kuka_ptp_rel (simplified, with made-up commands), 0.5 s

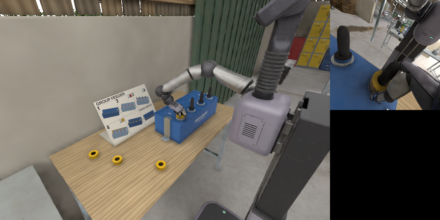R joints 112 1 33 65 -33 -98 -140, 467 -98 178, 2 -37 -93, -100 -2 -1, 59, tips 13 4 104, 20 75 106, 5 75 105, -8 34 55. Torso joints 805. Base. Camera -24 619 713, 57 -65 -50, -76 -65 0

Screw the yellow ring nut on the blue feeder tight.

PTP_REL {A1 6.88, A2 -0.30, A3 2.43, A4 18.13, A5 -18.32, A6 8.89, A7 -14.97}
GRIP(58.3)
SET_torso({t1 0.8})
